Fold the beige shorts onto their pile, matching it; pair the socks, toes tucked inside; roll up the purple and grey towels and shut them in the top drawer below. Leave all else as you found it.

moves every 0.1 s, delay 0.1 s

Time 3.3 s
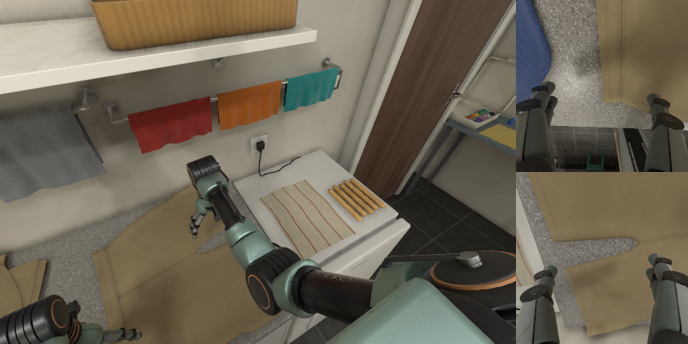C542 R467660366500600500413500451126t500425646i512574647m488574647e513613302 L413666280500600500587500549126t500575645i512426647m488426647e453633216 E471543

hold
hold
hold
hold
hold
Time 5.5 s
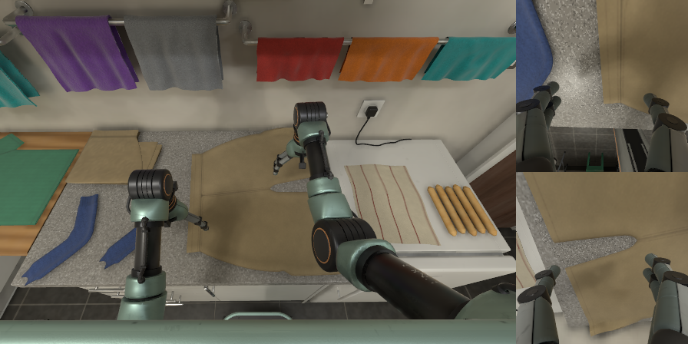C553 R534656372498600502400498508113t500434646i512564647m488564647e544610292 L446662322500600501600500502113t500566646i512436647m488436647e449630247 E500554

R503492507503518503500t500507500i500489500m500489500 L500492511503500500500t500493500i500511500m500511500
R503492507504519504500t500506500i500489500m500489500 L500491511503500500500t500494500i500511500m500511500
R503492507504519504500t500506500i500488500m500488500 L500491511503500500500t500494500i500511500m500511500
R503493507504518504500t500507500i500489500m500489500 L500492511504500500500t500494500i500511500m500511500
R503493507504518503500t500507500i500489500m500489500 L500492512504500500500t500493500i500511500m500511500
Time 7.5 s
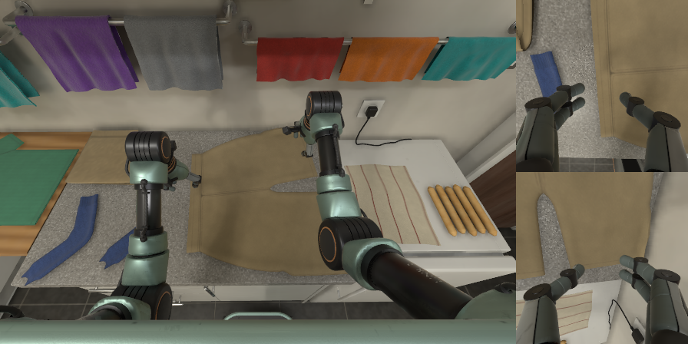C553 R539644390497594535486465593050t500466645i512533646m488533646e547610293 L445647351500597523600500501050t500534645i512468647m488468647e447626267 E500554

R502494508504517507500 L500494513503500500500
R503494508504516509500 L500494514
R504495508504516510500 L500493514502500500500
R503495508504515510500 L500493514502500500500
R503495508504515511500 L500494514502500500500
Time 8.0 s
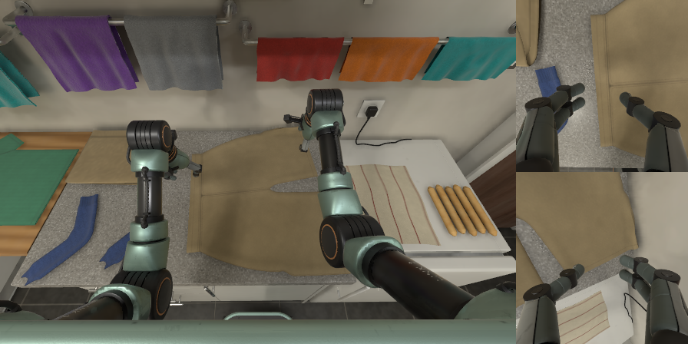C553 R540642395496591542520459589050t500466645i512533646m488533646e549610294 L445644359500596527600500501050t500534645i512468647m488468647e446624272 E500554

R502495508504515511500 L500494515502500500500
R502495509504516511500 L500494515
R502495508504515510500 L500493515502500500500
R503495508504515510500 L500494515
R503495508504516511500 L500494515502500500500
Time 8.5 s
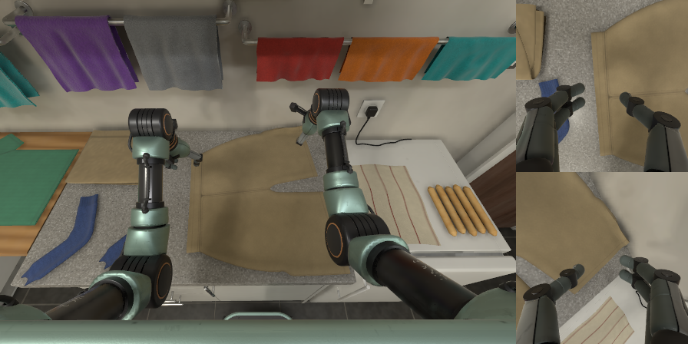C553 R541640401492586550551461576050t500466645i512533646m488533646e551610294 L445642367500595530600500501050t500534645i512468647m488468647e446621279 E500554

R502495509504516511500 L500494515502500500500
R502495509504516511500 L500494515502500500500
R502496508504515510500 L499494516502500500500
R502496508505515510500 L499494516
R502496508505515510500 L499494516502500500500
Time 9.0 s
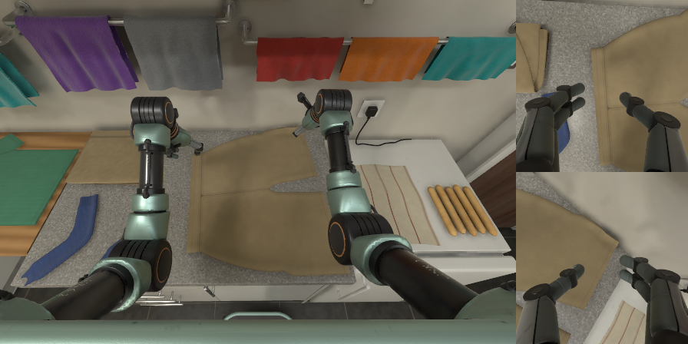C553 R542638406491581558577469555050t500466645i512533646m488533646e552610294 L444639376500595532600500501050t500534645i512468647m488468647e445617285 E500554

R502496508504515510500 L500495515
R502496509504516511500 L500495516502500500500
R502495509504516511500 L499494517502500500500
R502496509504516511500 L499495517502500500500
R501496509504515510500 L499494517502500500500
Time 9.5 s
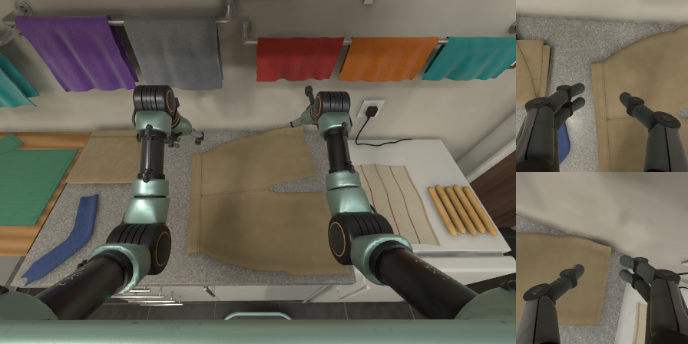C553 R543636411493575566594483529050t500466645i512533646m488533646e552609295 L444637385500594535600500501050t500534645i512468647m488468647e444612292 E500554

R501496509504515510500 L499494517502500500500
R501496509504515510500 L499495516
R502497507504513508500 L500496512502500500500
R501498504503508506500 L500497508
R501498501501504503500 L500498503
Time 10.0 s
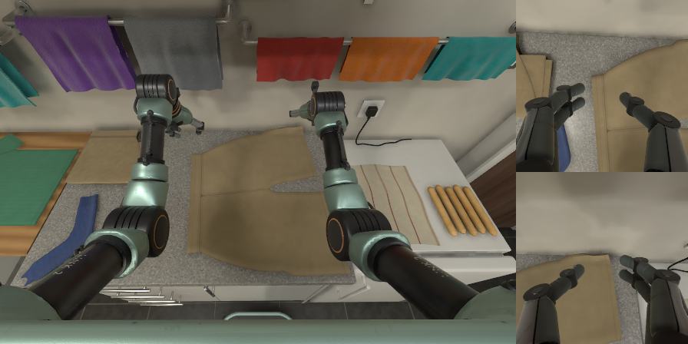C553 R544635416499570572600498504050t500466645i512533646m488533646e551608296 L443635393500593537600500501050t500534645i512468647m488468647e444608297 E500554

hold
L500498499
hold
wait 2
R501498498 L501498498
R501498497 L501498497
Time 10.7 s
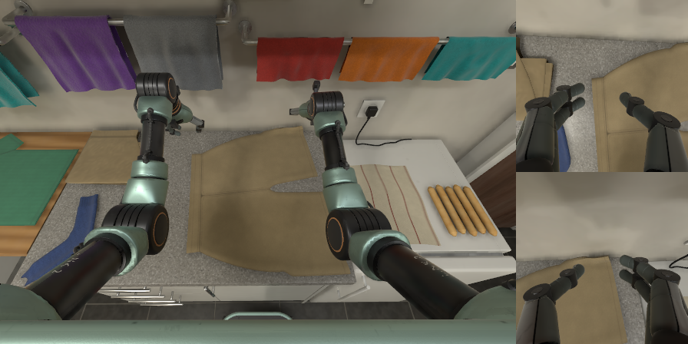C553 R544635417499570572600500502050t500466645i512533646m488533646e551608296 L443635394500593538600500501050t500534645i512468647m488468647e444607297 E500554

hold
hold
hold
hold
R500502499e500502502 L500503499e500502502
R500509499e500510502 L500509499e500509502
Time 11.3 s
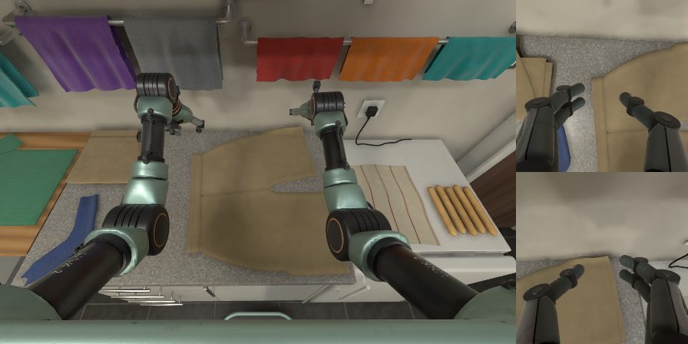C553 R544635417499570572600500502050t500466645i512533646m488533646e551608296 L443635394500593538600500501050t500534645i512468647m488468647e444607297 E500554

R500517498e500518502 L500517499e500517502
R500523499e500521501 L500523499e500521502
R500529499e501522501 L500528499e500523500
R501525499e501521501 L500524499e500521501
R501522498e501521501 L500522498e500521501
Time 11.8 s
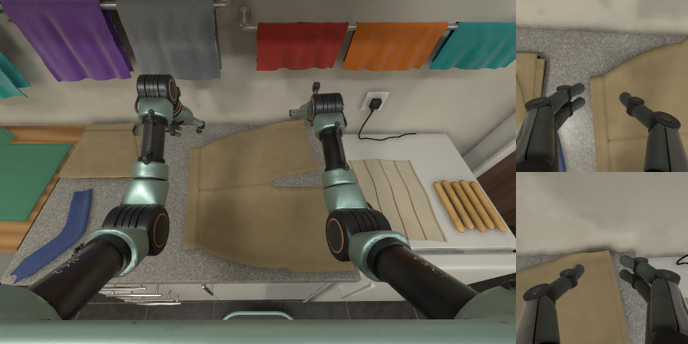C553 R544637416499570572600500502050t500466645i512533646m488533646e551608296 L443636394500593537600500501050t500534645i512468647m488468647e444608296 E500554

R500520498e500521501 L500521498e500520501
R500520499e500519502 L500520498e500520502
R500520499e500520502 L500521499e500520502
R500519499e500520502 L500520499e500520502
R500517499e500520502 L500517499e501519503
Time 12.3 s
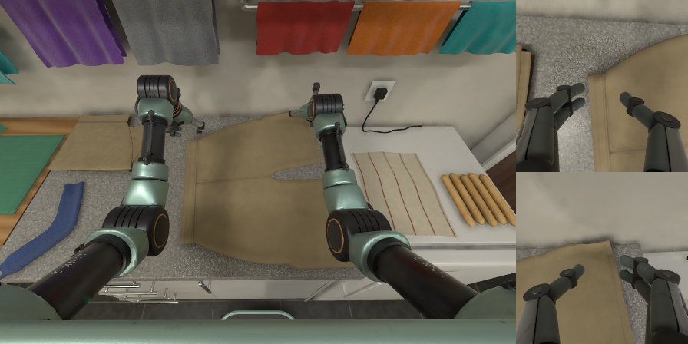C553 R544636417499570572600500502050t500466645i512533646m488533646e551607296 L443636394500593537600500501050t500534645i512468647m488468647e444607297 E500554

R500510499e500516502 L501510498e501515503
hold
hold
L500498499
hold
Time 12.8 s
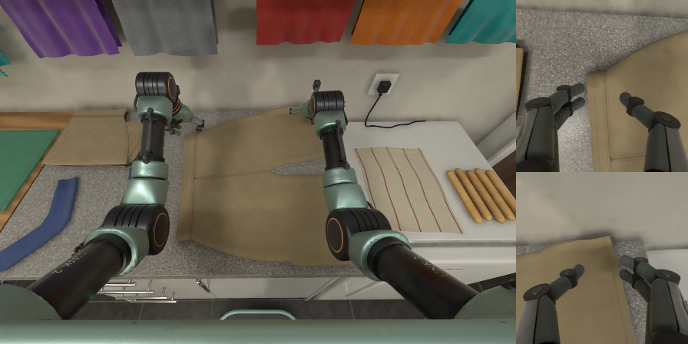C553 R544634417499570572600500502050t500466645i512533646m488533646e551608296 L444634394500593538600500501050t500534645i512468647m488468647e444607297 E500554

hold
R501501504 L499500502499501501500
R502502509501499499500 L499501504498503501500
R502503515501498497500 L499503507497505502500
R501504519500497496500 L499505508496506502500
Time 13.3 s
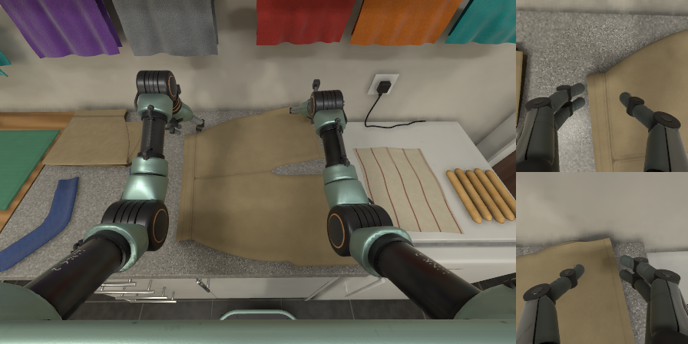C553 R545635420499569572600498503050t500466645i512533646m488533646e552605299 L443635396500594535600501498050t500534645i512468647m488468647e444605299 E500554

R501505522500496496500 L498506509495506502500
R501507521500496496500 L498507509495507502500
R501509519500495495500 L499509508494509503500
R501510517501495495500 L499511507493510503500
R501515510501496496500 L499515504494508503500
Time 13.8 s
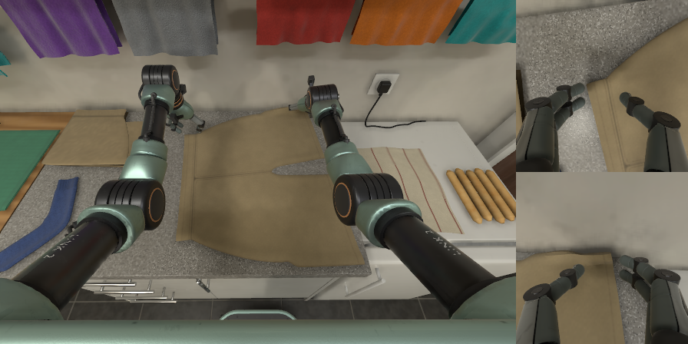C553 R545640432499569572599489511050t500466645i512533646m488533646e553591310 L442640401500597524598504483050t500534645i512468647m488468647e443595307 E500554

R501518503500497497500 L500517501496506502500
R501515498500498498500 L501515499
R501509496 L500511498
R500504494 L500505498
hold
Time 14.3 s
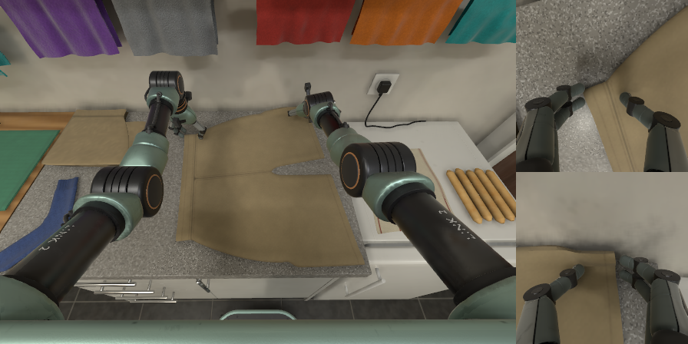C553 R545648434499569572598486514050t500466645i512533646m488533646e554581315 L442648401499598521597505478050t500534645i512468647m488468647e443592309 E500554

L500499498
hold
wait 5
R500499495 L500500495
R500500494 L500501492
L500501493
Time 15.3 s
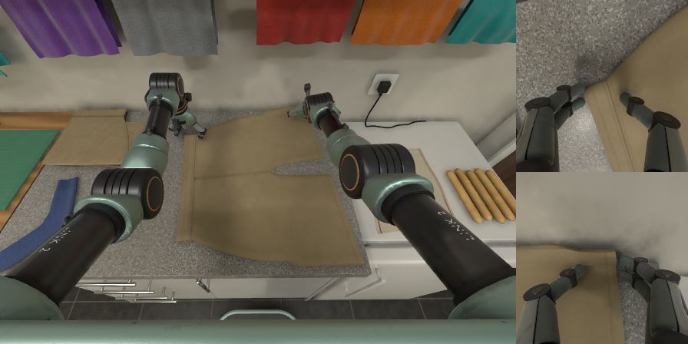C553 R545648433499569572598486514050t500466645i512533646m488533646e554583314 L442648400499598521597505478050t500534645i512468647m488467647e443594308 E500554

R501498495 L500499496
hold
hold
hold
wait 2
R501497496
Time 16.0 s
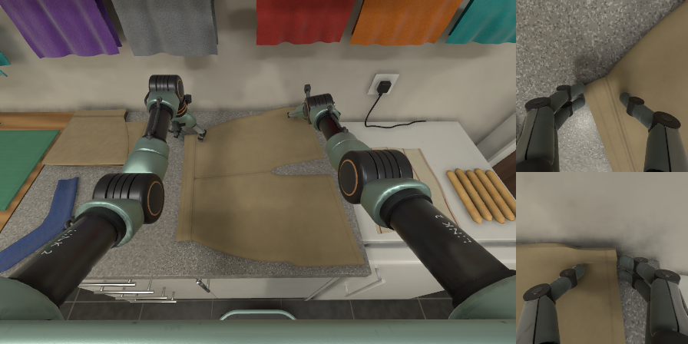C553 R545648433499569572598486514050t500466645i512533646m488533646e554585314 L442649400499598521597505478050t500534645i512468647m488467647e443595307 E500554

hold
hold
hold
R500500496 L501500498
R500501496 L501501499
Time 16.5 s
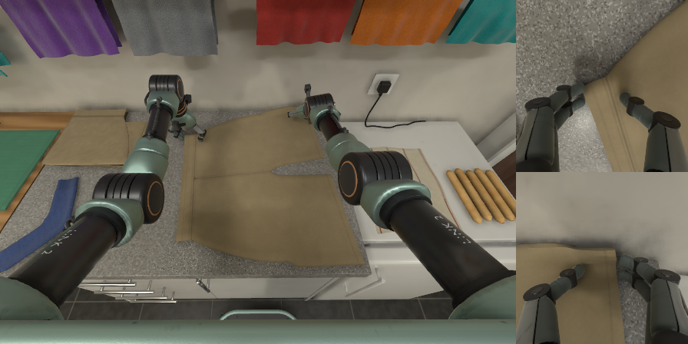C553 R545648433499569572598486514050t500466645i512533646m488533646e554585314 L442649400499598521597505478050t500534645i512467647m488467647e443595307 E500554

hold
L500500498
L500499498
L500499498
hold
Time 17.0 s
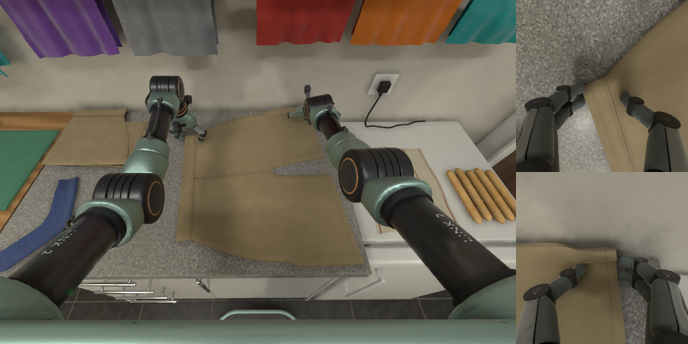C553 R545649433499569572598486514050t500466645i512533646m488533646e554584314 L442649400499598521597505478049t500534645i512467647m488467647e443595307 E500554

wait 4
R501500496 L500500498
R501501495 L500501498
R501501495t500499501
hold
hold
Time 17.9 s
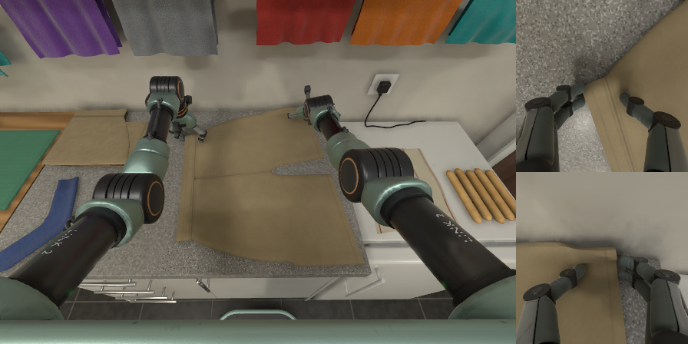C553 R545649433499569573598487514050t500466645i512533646m488533646e554583315 L442649400500598521597505478049t500534645i512467647m488467647e443595308 E500554

R499501496t500504500i500496500m500496500 L501500499t500496501i500505500m500505500
R498501496t500505500i500495500m500495500 L503500499m500506500
R497501496499499499500t500505500 L504500498t500495500i500506500
R498500496t500505500i500495500m500495500 L503500498t500494500i500506500m500506500
R498500496500499498500t500505500i500495500m500495500 L503500498t500494500i500506500m500506500
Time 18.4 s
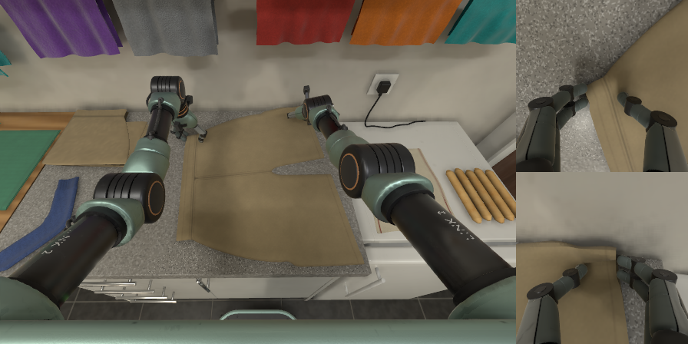C553 R544649433499569572598487515040t500471646i512529646m488529646e554580316 L443649400500598521597505478040t500530646i512472647m488473647e444595308 E500554

R498500496500499498500t500505500i500495500m500495500 L503500498t500494500i500506500m500506500
R498500495500499498500t500505500i500495500m500495500 L503500498t500494500i500506500m500506500
R498500496500498497500t500505500i500495500m500495500 L502500498t500494500i500506500m500506500
R498500496500498497500t500505500i500495500m500495500 L502500498t500494500i500506500m500506500
R498500496500498497500t500505500i500495500m500495500e499492502 L503500498t500493499i500506499m500506499
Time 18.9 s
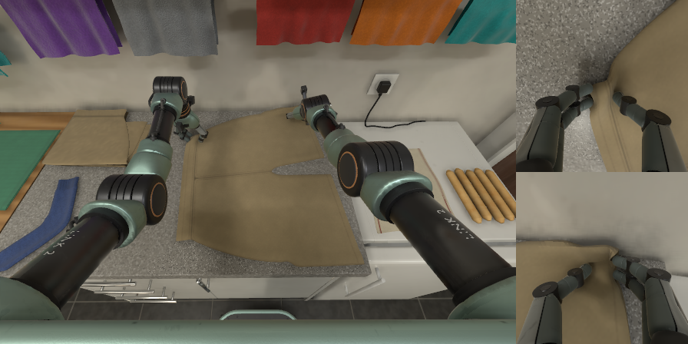C553 R542649433499569573597484517027t500478646i512521646m488522647e552580316 L445649399500598521597505478025t500523646i512481647m488481647e445596307 E500554

R498500496500498497500t500505500i500495500m500495500e499499500 L503500499t500493499i500506499m500507499
R498499495499497497500t500505500i500495500m500495500e499507497 L503500499t500493499i500506499
R498499495499497497500t500505500i500495500m500495500e499504498 L503499499t500494500i500505500m500505500
R498499496500497496500t500505500i500495500m500495500e499495502 L504499498t500495500i500505500m500505500
R498499496500496496500t500506500i500495500m500495500e498499500 L504499498t500495500i500505500m500505500
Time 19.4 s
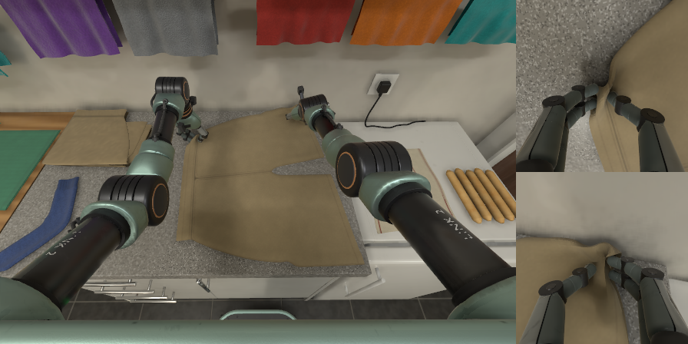C553 R541649432499569572595479521014t500484646i512514647m488516647e552580316 L446649399499598521597505478010t500515646i512488647m488487647e446596307 E500554

R498499495500496496500t500506500i500495500m500494500e499508496 L504499498t500494500i500505500m500506500
R498499495500496496500t500506500i500495500m500494500e498508496 L504499498t500494500i500505500m500506500
R497499495500496496500t500505499i500494500m500493499e498503499 L503500498t500493499i500506499m500507499
Rt500502499i500493500m500494499e499499501 L502500498t500497499i500507499m500508499
R500500496500499499500t500501499i500492499m500496498e500499501 Li500508499m500504499
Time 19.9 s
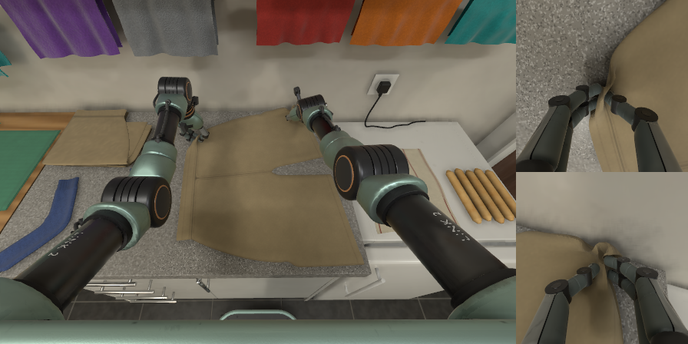C553 R539649432499569572592472528006t500488647i512510648m488514648e551582315 L448649399499598521597506478002t500511647i512492648m488491648e447596307 E500554

R500500497i500491498e500499501 Lt500490496i500507497m500508496
Rt500508496i500492496m500491496e500499501 Lt500478489i500515492m500517491
Rt500520491i500484492m500482493e500498501 Lt500468481i500523486m500525486
Rt500530483i500477487m500475488 Lt500466478i500526485m500527485
R501499496t500531480i500477486m500474486 Lt500468479m500525486
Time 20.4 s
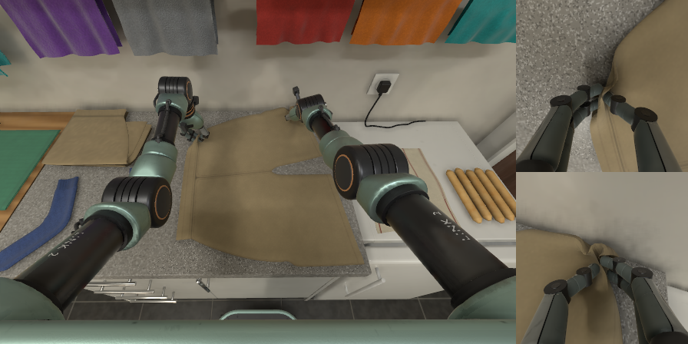C553 R539649432499569572592472528000t500492645i512504646m488508646e551582315 L448649399499598521597505478000t500509646i512493647m488494647e447596306 E500554

Rt500528481m500478488
Rt500528482
hold
R501498497t500526483i500478488m500480490 L500499499
R501492497t500528482i500477487m500479489 L500495498501502500500
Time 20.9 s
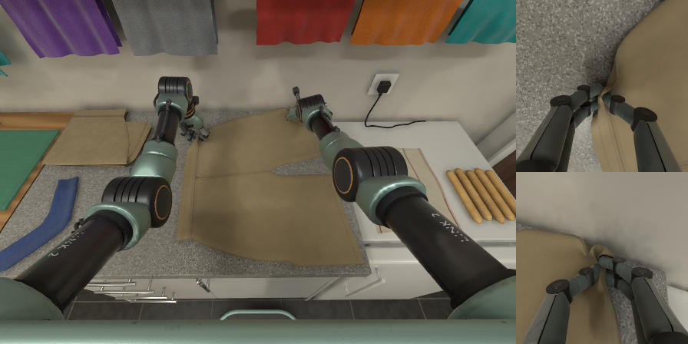C553 R539649432499569572592472528000t500493644i512504646m488506645e551583315 L448649399499598521597505478000t500508646i512493647m488495647e447596306 E500554

R501483496501499500500 L500490498502505501500
R501474493t500523486i500481490m500484491 L500484496503508502500
R501467491501499501500t500518490i500486493m500488494 L500479494504510502500
R501463489501498501500t500513494i500489496m500492497 L500477492505511502500
R501464488502498501500t500516492i500487494m500490495 L500478492505511502500
